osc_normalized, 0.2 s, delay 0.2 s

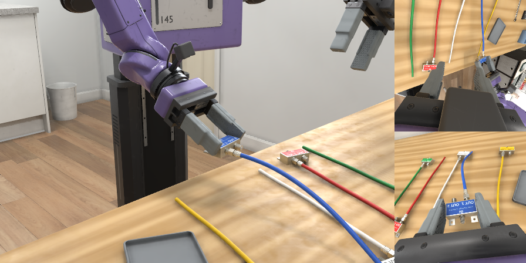R 533 -170 105, 81 29 -51, 32 -95 -2, 54. L 582 54 229, 7 -56 -83, 0 -83 56, 57. Camera 1106 -570 362, -81 49 -33, 52 85 -1

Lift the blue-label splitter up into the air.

[0.029, 0.258, 0.172, 0.038, 0.048, 0.057, 0.06, 0.001, -0.015, -0.067, -0.508, -0.053, 0.012, 0.19]
